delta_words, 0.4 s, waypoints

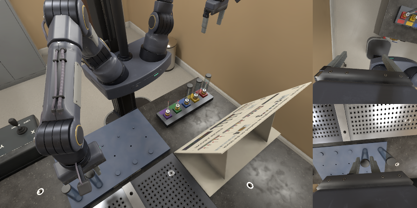R -195 546 184, 0 100 0, -82 0 -58, 29. L 264 425 848, 0 100 0, -74 0 -67, 110. Base. Camera 664, 0 77 64, 100 0 0

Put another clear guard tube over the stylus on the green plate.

R up 5 tipaway 0 close 29 L right 0 B500500501
